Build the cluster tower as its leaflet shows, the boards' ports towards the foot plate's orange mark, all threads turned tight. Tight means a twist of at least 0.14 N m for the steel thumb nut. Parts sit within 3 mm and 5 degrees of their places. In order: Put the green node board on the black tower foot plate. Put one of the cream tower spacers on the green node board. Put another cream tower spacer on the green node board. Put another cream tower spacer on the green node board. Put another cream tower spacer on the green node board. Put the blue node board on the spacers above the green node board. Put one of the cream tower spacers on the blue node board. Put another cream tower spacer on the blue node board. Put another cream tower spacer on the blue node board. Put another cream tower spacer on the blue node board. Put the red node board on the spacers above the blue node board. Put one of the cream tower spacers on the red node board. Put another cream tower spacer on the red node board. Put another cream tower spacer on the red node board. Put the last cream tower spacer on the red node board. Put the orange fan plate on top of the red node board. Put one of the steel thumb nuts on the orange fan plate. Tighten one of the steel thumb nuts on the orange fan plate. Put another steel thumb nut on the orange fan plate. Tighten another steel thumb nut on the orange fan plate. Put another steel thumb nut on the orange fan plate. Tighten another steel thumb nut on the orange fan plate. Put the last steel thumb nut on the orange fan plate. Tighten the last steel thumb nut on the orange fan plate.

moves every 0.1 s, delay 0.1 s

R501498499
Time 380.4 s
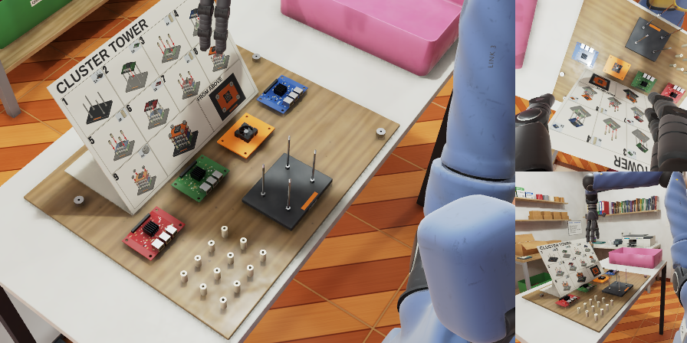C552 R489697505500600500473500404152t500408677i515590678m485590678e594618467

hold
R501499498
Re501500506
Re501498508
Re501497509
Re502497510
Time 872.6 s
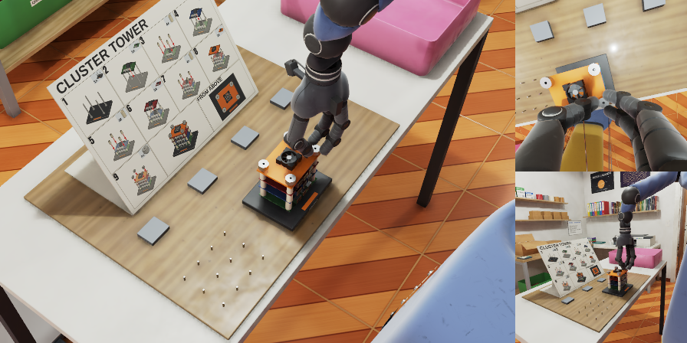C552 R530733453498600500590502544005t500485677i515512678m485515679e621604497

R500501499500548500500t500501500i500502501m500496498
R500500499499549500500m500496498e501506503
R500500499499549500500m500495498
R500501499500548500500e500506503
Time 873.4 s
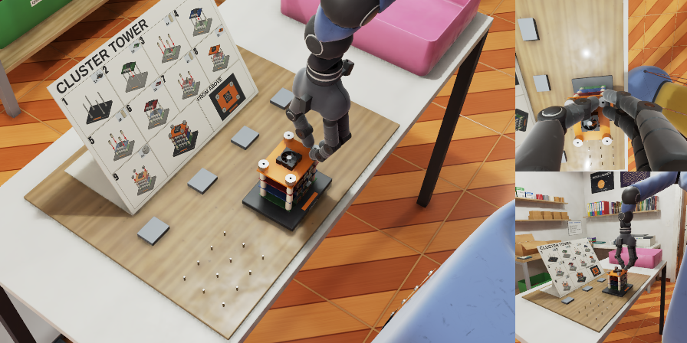C552 R530733454499600502558502419005t500485677i515512678m485513678e621606499

R500500498500548500500
R500501498500548500500t500503499e500505503
R501501499500549500500i500501501m500496498
R502500499500549500500e502506503
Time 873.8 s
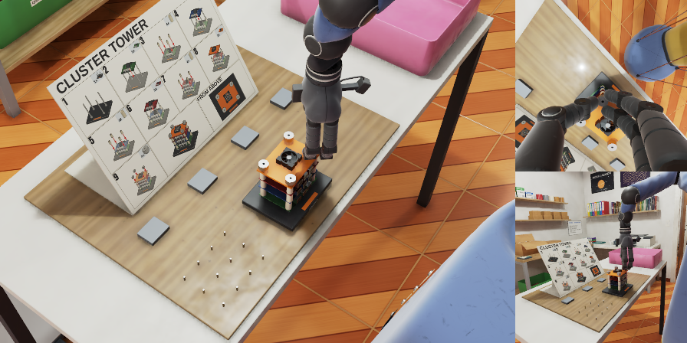C552 R531733454500600502483502401005t500485677i515515679m485511678e620607499

R502500498499548500500
R501500497499548500500i500499500e501506503
R501500497500548499500t500504499m500498499
R501500497500549499500i500498499e500505503
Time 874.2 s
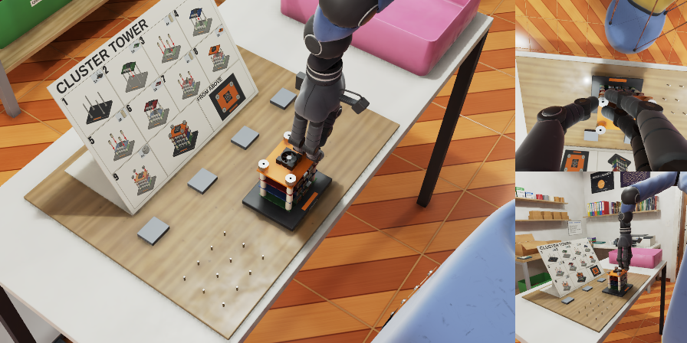C552 R531733454501600502430502429005t500485677i515515679m485511677e620608500

R501500497500549500500
R501500496500547500500i500498499m500499499e503507504
R500500496499543500500t500505498i500497499m500499500e503506503
R500499497499534500500e504504502
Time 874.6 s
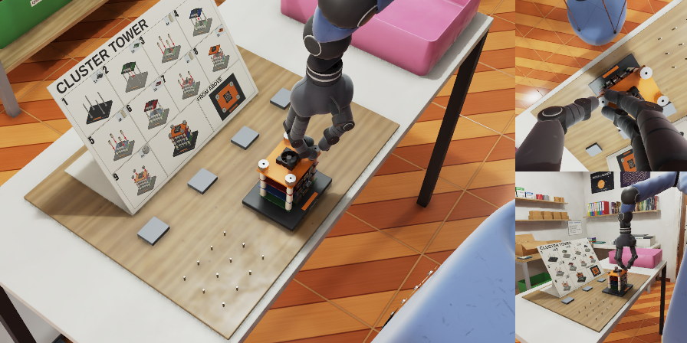C552 R531733454501600500400501495005t500485677i515514679m485512678e620610500

R500495497500514500500m500499500
R499493498500492500500
R499494499500471500500i500497499
R499497500500458500500t500499500i500500499m500501500e503498499
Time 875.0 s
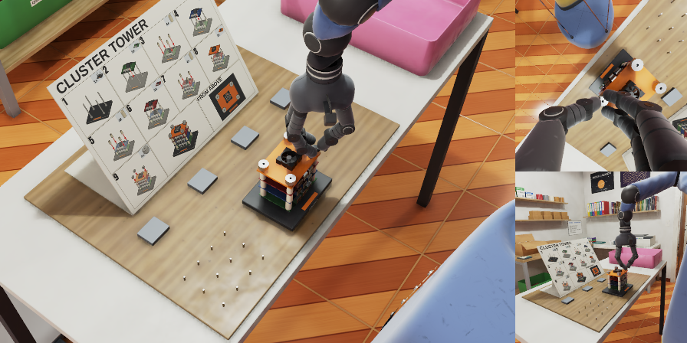C552 R531732453502600501402502482000t500490675i515512678m485511678e621609500

R499499500500453500500t500497501i500501500
R499499499500453500500e502498499
R499499499500453500500t500498501
R499499500501453500500e502498500
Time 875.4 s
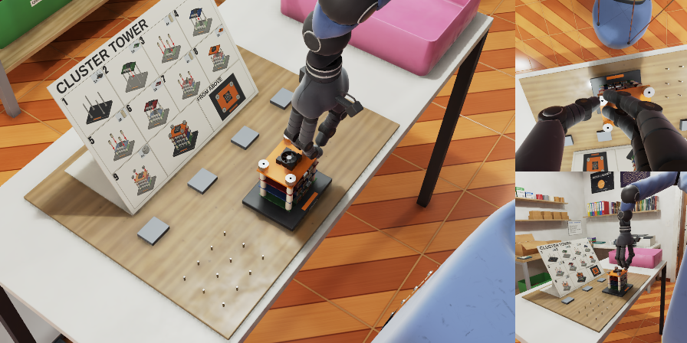C552 R531731454501600501437501423003t500487676i515512678m485512678e621607499

R499499500501453501500
R499499499500453500500e503498499
R499499498500453500500
R498498498501453500500e503498500
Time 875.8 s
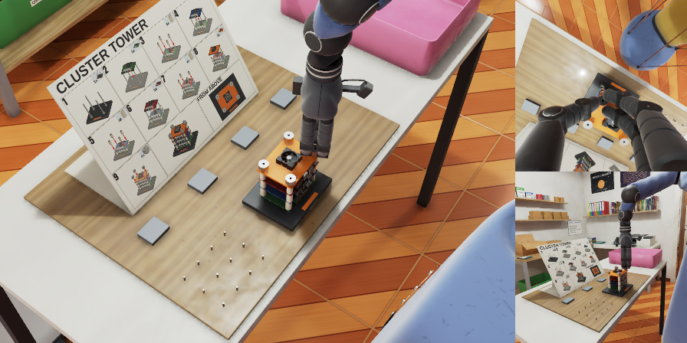C552 R531732454500600502510502401003t500486676i515512678m485512678e621606498

R498499498501453500500e502498500
R498499498500452500500
R499499498500453500500e505499500
R499499498500453500500
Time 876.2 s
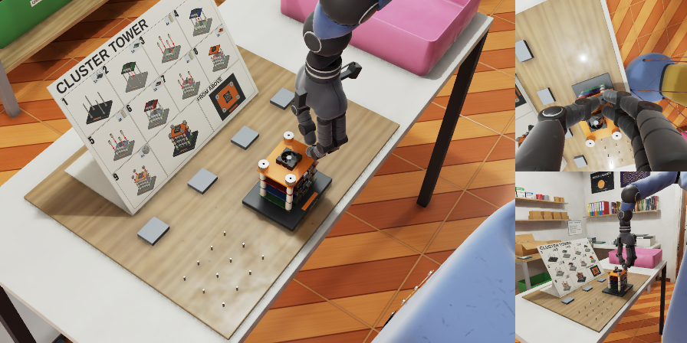C552 R530732454499600501566501425003t500486676i515512678m485512678e621605498

R499499498500453500500e504499500
R499499497500453501500
R500498497500453501500e504499499
R500499497501453500500
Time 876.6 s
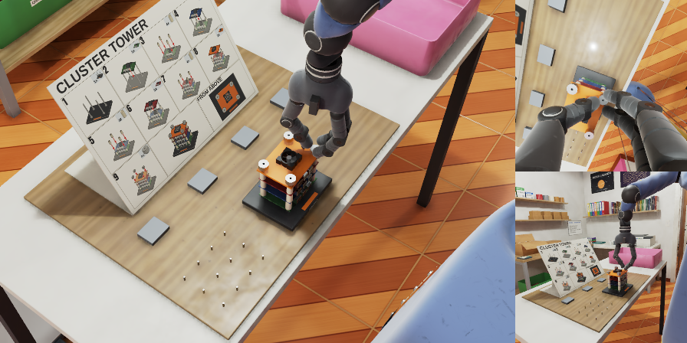C552 R530731453498600500600502494003t500486676i515513678m485512678e622604497

R499499498501453500500e502498499
R500499498500453500500
R501498498500453500500e504499500
R501499497500453501500
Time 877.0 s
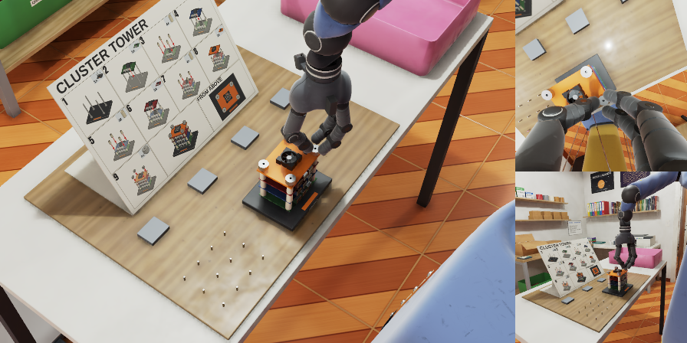C552 R530731453499600499580501560003t500486676i515513678m485512678e621603496

R500499497500453501500e502498499
R500499498500453500500
R500498498501453500500e500497498
R501499498501453500500
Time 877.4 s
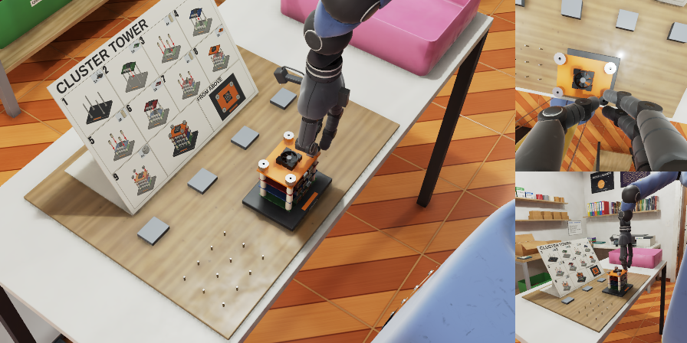C552 R530732453499600499531501595003t500486676i515513678m485512678e621601495

R502499499500453500500e501497498
R501500499500453500500
R501501499500454500500
R501503498500465500500e500501500
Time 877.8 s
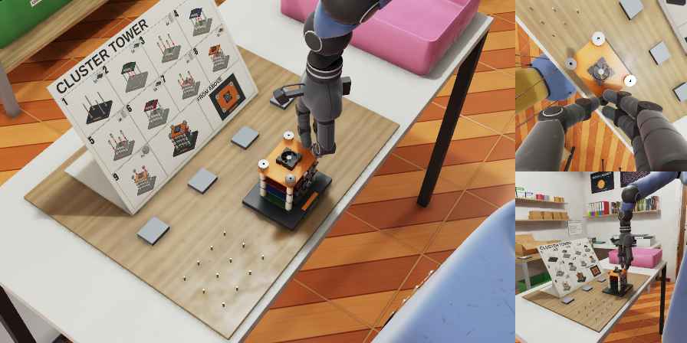C552 R531732453501600499462501593003t500486676i515513678m485512678e620600494

R500504499500482500500
R500503499500493500500
Rm500501501
hold
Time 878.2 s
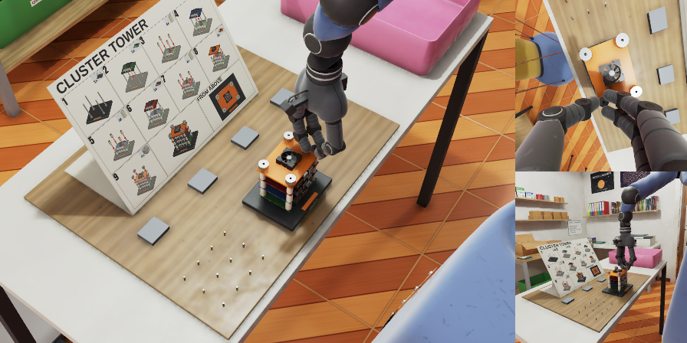C552 R531733453501600499447502585003t500486676i515513678m485511677e620599494

Rm500502502
hold
R499502498500509500500
R499502498500520500500
R499502498500532500500t500499500m500503502e502506504
R498502498500542500500
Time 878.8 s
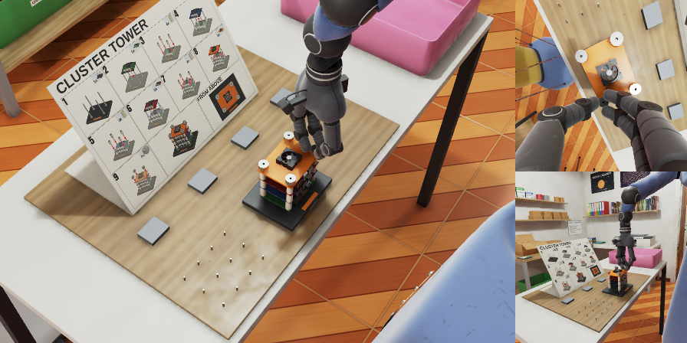C552 R531733453501600499464501593004t500486676i515512678m485513678e620600495

R498501498500548500500e503507505
R499501499500550500500
R499501499500549500500t500501500e503507505
R499501499500549500500i500502501m500499500
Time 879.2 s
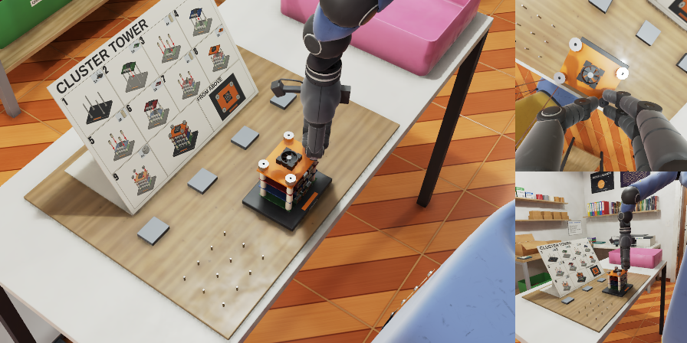C552 R530733453499600499539501592005t500485677i515511677m485515679e620602496

R499501499500550500500e503507505
R499501499500550500500m500498499
R500501499500550500500m500497499e502506504
R500501499499549500500
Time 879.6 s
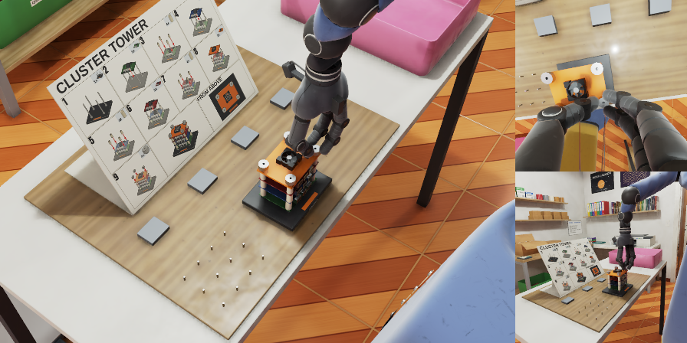C552 R530733453499600500586501551005t500485677i515512678m485515679e621604497

R500501499499549500500t500501500i500503502m500497499e502506504
R500501499500550500500
R500501499500550500500t500502500m500497499e500505503
R500501499500549500500
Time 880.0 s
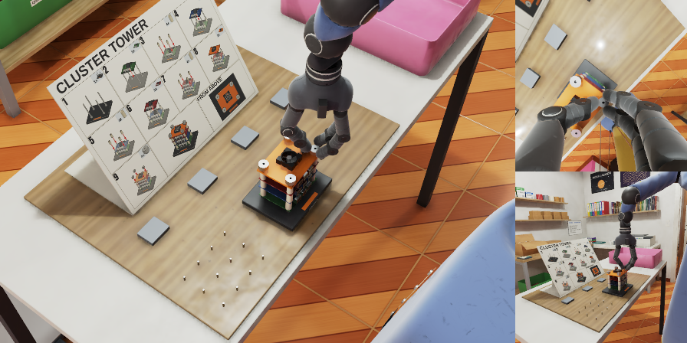C552 R530733454498600501598502481005t500485677i515512678m485514679e621605498

R500501499500549500500m500496499e501506503
R500501499499550500500i500503501m500496498
R500501498499550500500e501506503
R500501498500550500500
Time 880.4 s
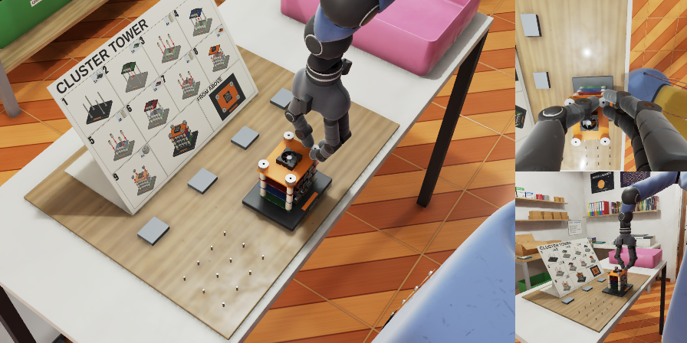C552 R530733454499600501562502422005t500485677i515512678m485513678e621606498

R500501498500549500500t500502499e499505503
R501501498500549500500
R501501498500550500500e501506504
R500501498499550500500t500503499i500503501
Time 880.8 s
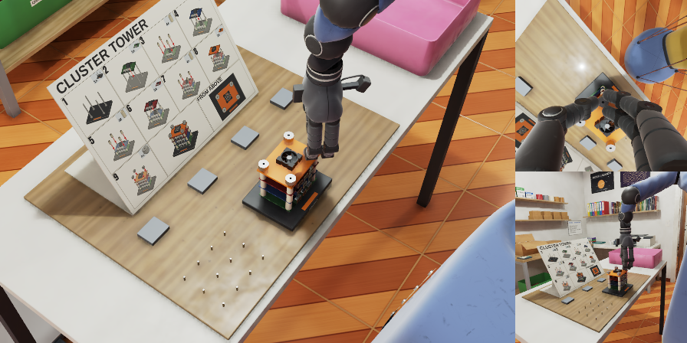C552 R531733454500600502495502400006t500485677i515514679m485513678e620607499

R501500498499549500500m500497499e502506503
R502500497500549500500
R502500497500550500500t500504498i500499500e501506503
R501500497499550500500m500499500
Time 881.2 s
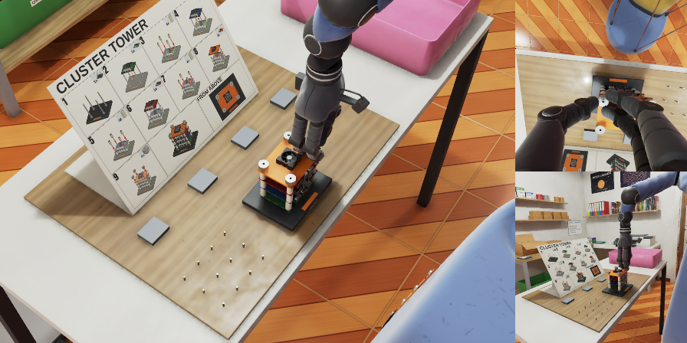C552 R531733454501600502431502428006t500484677i515515679m485511677e620608500

R500500497499546500500e502508503
R500501497500538499500i500498499
R500500497500527499500t500504499m500498500
R500500497500514500500i500498499
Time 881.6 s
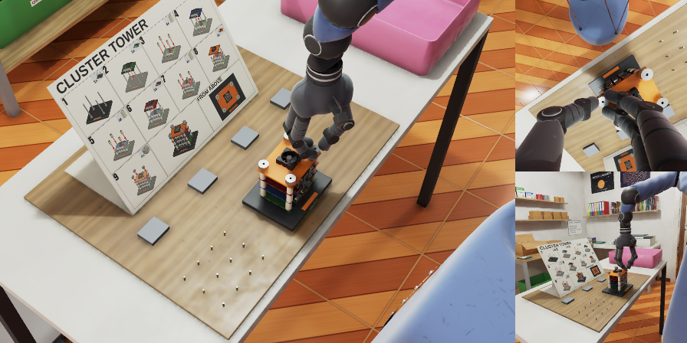C552 R531733454502600501402502480005t500485676i515514679m485512678e620610501

Rt500505499
Ri500498499
hold
Rt500499499i500504499m500504500
R499498498t500498498m500505499
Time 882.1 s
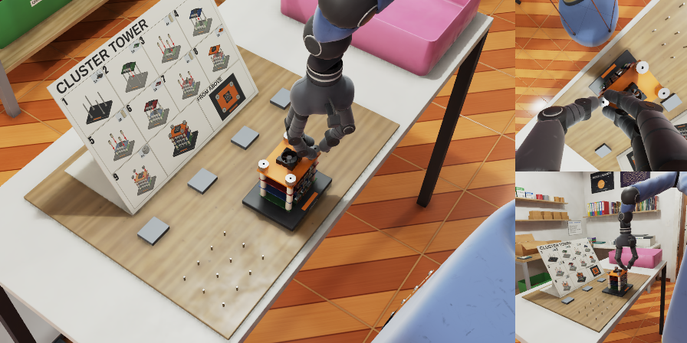C552 R532733454501600501401502487006t500485677i515514678m485513678e620610501

R499496498499498500500t500497498i500505499m500505499
R500495498500491501500t500497499i500503500m500504500e507498499
R500495499500483501500t500497501i500501501e508497499
R500496500500475501500m500500501e508500501
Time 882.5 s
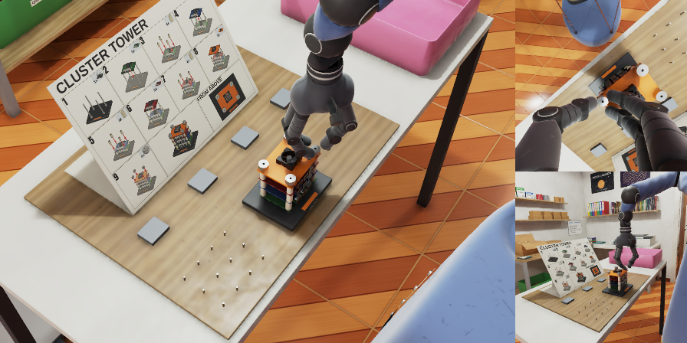C552 R531732454500600500405500469015t500481676i515519678m485519678e621609500

R500498500499469502500e510503502
R500499500499467502500
R500499500499467502500
R499499500499469501500e508503502
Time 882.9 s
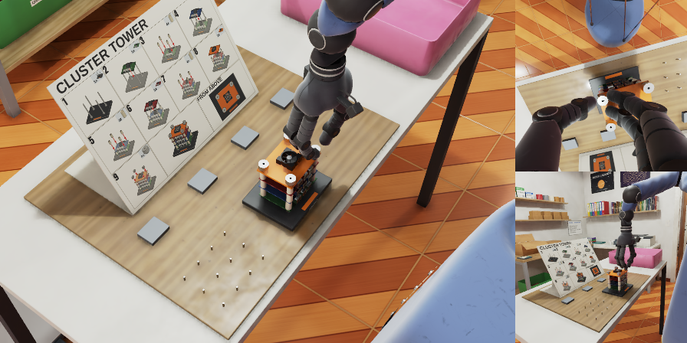C552 R531732454498600498430497428015t500481676i515518678m485518679e625610501

R499499499499473501500
R499500499500481501500
R499502499500489501500
R499504499
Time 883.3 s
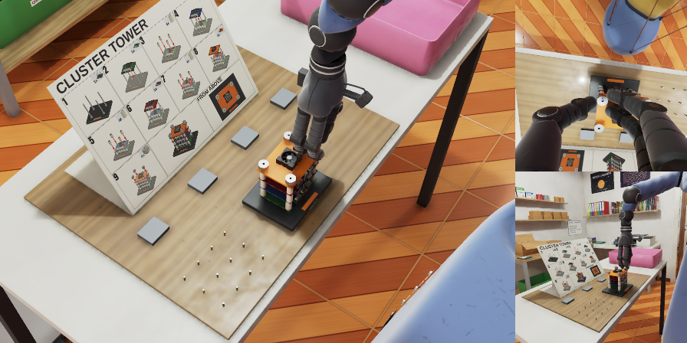C552 R531732454498600497450496414015t500481676i515518678m485518679e626610501

R499505499
R500504498
R500502498
Rm500502500
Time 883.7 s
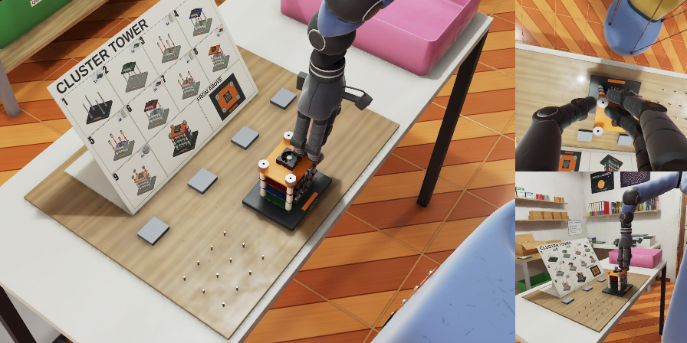C552 R531734454497600497450496413014t500481676i515518678m485516678e625612502

hold
Rm500503500
hold
Rt500507500i500494500m500495501
Rm500495501
Ri500493500m500495501
Rt500509499i500494499m500495500
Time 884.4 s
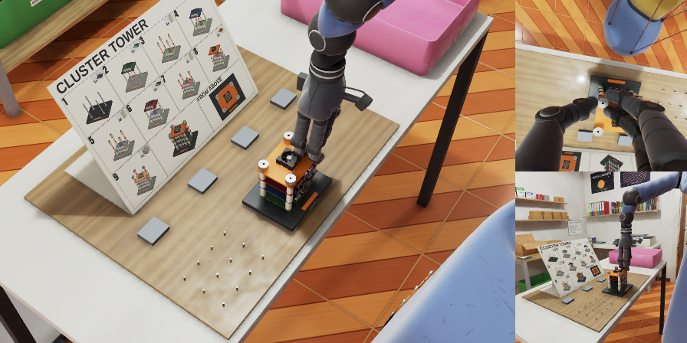C552 R531734454497600497450496413008t500484677i515514679m485514679e625612502

Rt500509499i500492498m500494500
Rt500510499i500490497m500493499
Rt500512496i500489496m500491497
Rt500515494i500488495m500489496
Rt500516493m500490496
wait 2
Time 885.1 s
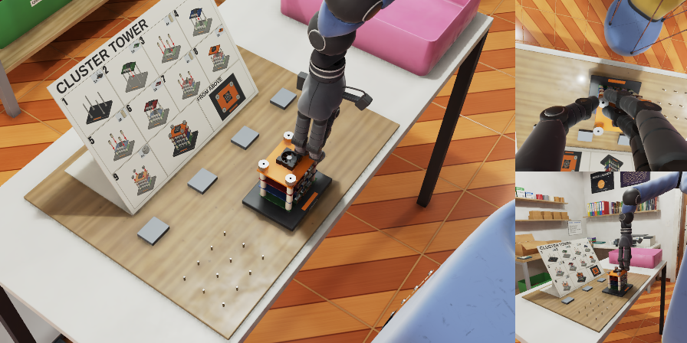C552 R531734455498600497450496413005t500486678i515513679m485513680e625612502

R500500497500510500500e502501501
R501500497500522500500
R501500497500534500500
R501500496499542500500m500497498e504505502
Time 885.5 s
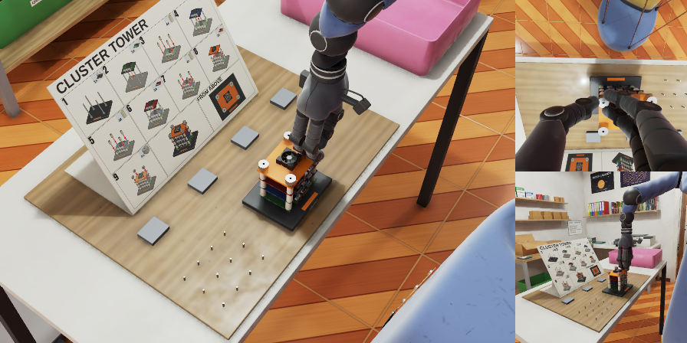C552 R531734454497600498427496431004t500486678i515513679m485512680e625612502

R501500495499545500500i500492497m500498498e503503501
R501500495499546500500e501503500
R499500496500541500500m500495497
R498499497500533500500t500511495m500490496
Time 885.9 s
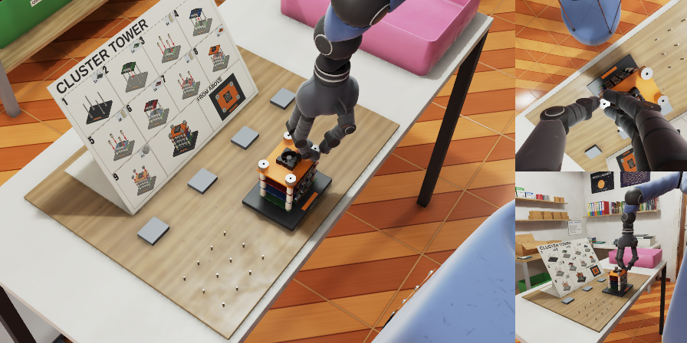C552 R532734453496600500401496488004t500487678i515512679m485516679e625612502

R498499498500521500500t500508496m500488495
R499499499500510500500
hold
hold
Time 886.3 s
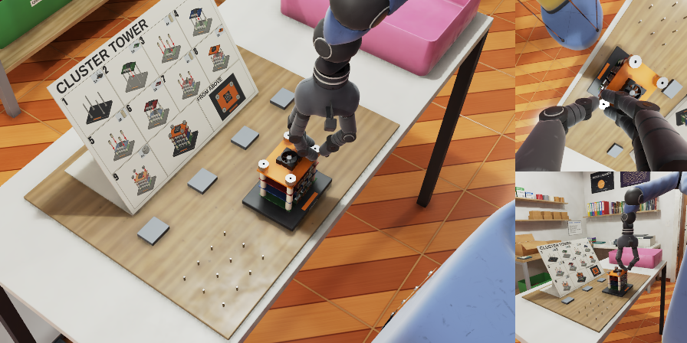C552 R532735453496600501400496507004t500486678i515509678m485516679e624613502

R499497500t500506498i500497499m500496500
R499495500500499500500t500502500i500499500m500499500
R499492500500494500500t500499500i500501500m500501500
R499491500500487500500t500498499i500502499m500502499e508496498
R500492501500476500500t500497499i500503499m500503499e508497498
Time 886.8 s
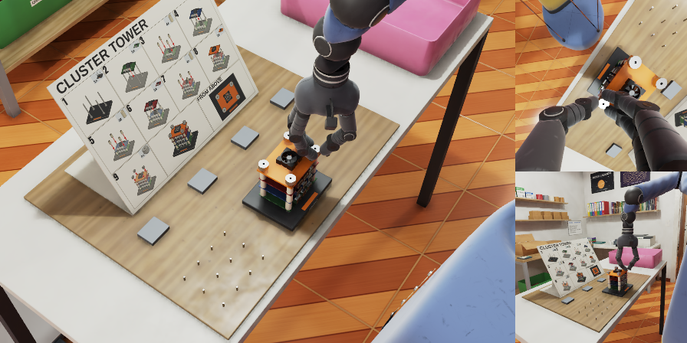C552 R532733453496600500400496501006t500484678i515510678m485517680e626611501

R500496500500466500500t500495500i500507500m500505500e506500500
R499498500501461501500t500496500m500502500e504501501
R499499500501460501500i500505500m500499499
R499499500500460500500t500500499e502501500
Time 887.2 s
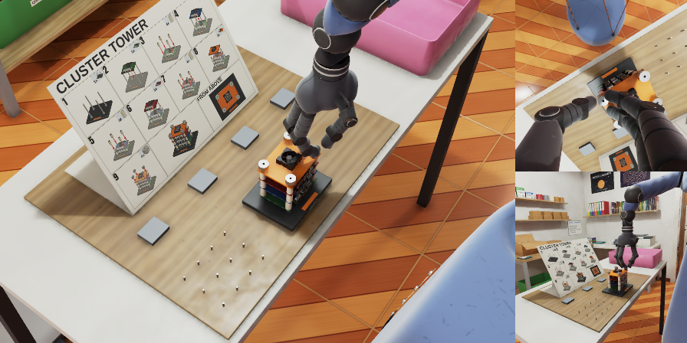C552 R532732454496600498416496446016t500480677i515517678m485520679e627611501

R499499500500462500500
R499499499500470500500
R499501499501480500500m500499500
R499504499501490500500
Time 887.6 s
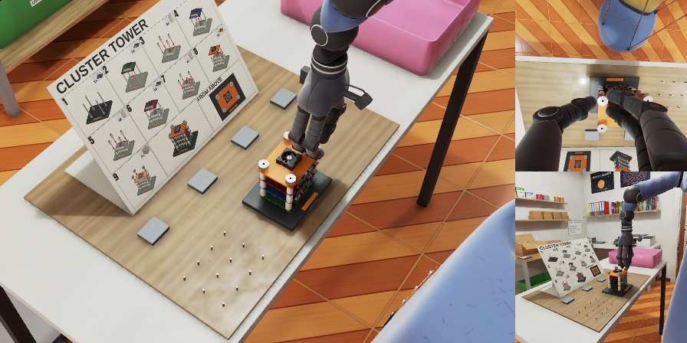C552 R531732454498600497448496415015t500480677i515518678m485519678e626611501

R499505499
R500504498
R500503498
Re501500500
